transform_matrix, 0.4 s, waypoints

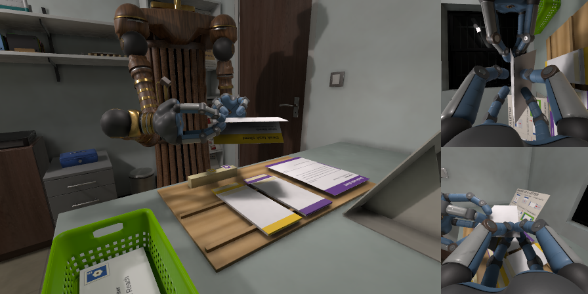R 761 -59 242, 33 94 -1, 70 -25 -67, 3, tips 0 -11 177, 10 0 175, 1 12 177, -10 0 176. L 696 9 239, 94 -33 -9, -30 -65 -70, 41, tips 0 30 179, 30 0 179, 0 -30 179, -35 0 179. Base. Camera 1309 -275 330, -90 35 -26, 37 93 -2
right matrix: 0.637 0.696 0.330 0.761 -0.216 -0.249 0.944 -0.059 0.739 -0.673 -0.008 0.242; gripper: 0.003; thumb: 0.000 -0.011 0.177; index: 0.010 0.000 0.175; middle: 0.001 0.012 0.177; ring: -0.010 0.000 0.176
left matrix: -0.172 -0.295 0.940 0.696 -0.686 -0.649 -0.329 0.009 0.707 -0.701 -0.091 0.239; gripper: 0.041; thumb: 0.000 0.030 0.179; index: 0.030 0.000 0.179; middle: 0.000 -0.030 0.179; ring: -0.035 0.000 0.179
base: 0.000 0.000 0.000

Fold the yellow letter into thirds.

right matrix: 0.638 0.696 0.329 0.761 -0.216 -0.248 0.944 -0.059 0.739 -0.673 -0.008 0.242; gripper: 0.000; thumb: 0.001 0.001 0.169; index: 0.000 0.001 0.169; middle: 0.003 0.001 0.171; ring: 0.009 -0.004 0.163
left matrix: -0.134 -0.344 0.929 0.696 -0.695 -0.636 -0.335 0.009 0.707 -0.691 -0.154 0.239; gripper: 0.035; thumb: 0.000 0.032 0.179; index: 0.023 0.000 0.179; middle: 0.000 -0.023 0.179
